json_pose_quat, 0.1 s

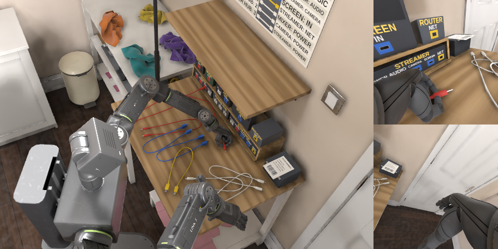R 470 -63 339, 0 0 -100, 100 0 0, 81, tips 13 -10 103, 18 89 104, 3 90 105, -11 90 102, -24 88 86. L 524 443 10, 12 -49 -87, -97 -24 0, 1, tips 15 -28 90, 16 -46 92, 6 -37 56, -8 -34 51, -18 -33 46. Base. Camera 316 -531 1395, 1 62 -78, 100 3 4
{"right": {"position": [0.470, -0.063, 0.339], "rotation": [0.000, 0.707, 0.707, -0.002], "gripper": 0.081, "thumb": [0.013, -0.010, 0.103], "index": [0.018, 0.089, 0.104], "middle": [0.003, 0.090, 0.105], "ring": [-0.011, 0.090, 0.102], "little": [-0.024, 0.088, 0.086]}, "left": {"position": [0.524, 0.443, 0.010], "rotation": [0.161, 0.759, -0.597, 0.204], "gripper": 0.001, "thumb": [0.015, -0.028, 0.090], "index": [0.016, -0.046, 0.092], "middle": [0.006, -0.037, 0.056], "ring": [-0.008, -0.034, 0.051], "little": [-0.018, -0.033, 0.046]}, "base": [0.000, 0.000, 0.000]}

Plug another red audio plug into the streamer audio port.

{"right": {"position": [0.470, -0.064, 0.339], "rotation": [0.000, 0.707, 0.707, -0.001]}, "left": {"position": [0.522, 0.444, 0.050], "rotation": [0.164, 0.768, -0.585, 0.203], "gripper": 0.000, "thumb": [0.015, -0.033, 0.088], "index": [0.017, -0.041, 0.089], "middle": [0.006, -0.037, 0.055], "ring": [-0.008, -0.034, 0.050], "little": [-0.018, -0.034, 0.044]}}
